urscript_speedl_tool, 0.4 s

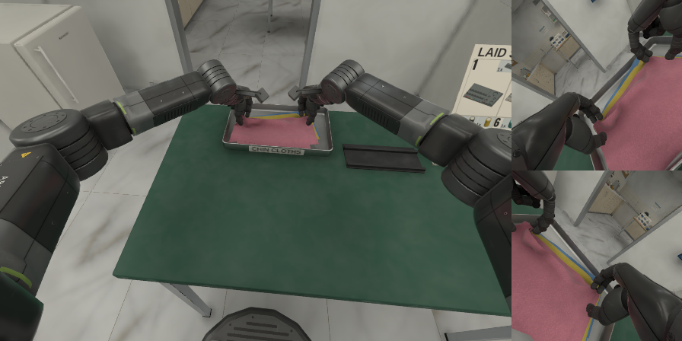R 156 472 585, 1 100 8, -20 -8 98, 27, tips 15 26 124, 24 68 126, 6 67 125, -10 40 66, -22 39 59. L -43 472 584, 0 100 8, -30 8 -95, 23, tips 15 -28 124, 24 -65 125, 7 -66 126, -10 -40 66, -21 -39 59. Base. Head 6 49. Camera 516, 0 78 62, 100 0 0

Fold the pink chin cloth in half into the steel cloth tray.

speedl(in_tool([0.001, -0.002, -0.020, 0.00, 0.00, 0.00]), a=5) # right
rq_move(211) # right
set_thumb([-0.001, 0.010, 0.000]) # right
set_index([0.000, -0.014, 0.000]) # right
set_middle([0.000, -0.012, 0.000]) # right
set_ring([0.000, 0.000, 0.000]) # right
set_little([0.000, 0.000, 0.000]) # right
speedl(in_tool([0.000, -0.001, -0.008, 0.00, 0.00, 0.00]), a=5) # left
rq_move(195) # left
set_thumb([0.000, 0.000, 0.000]) # left
set_index([0.000, 0.000, 0.000]) # left
set_middle([0.000, 0.000, 0.000]) # left
set_ring([0.000, 0.000, 0.000]) # left
set_little([0.000, 0.000, 0.000]) # left
set_base([0.000, 0.000, 0.000])
set_head([0.00, 0.00])
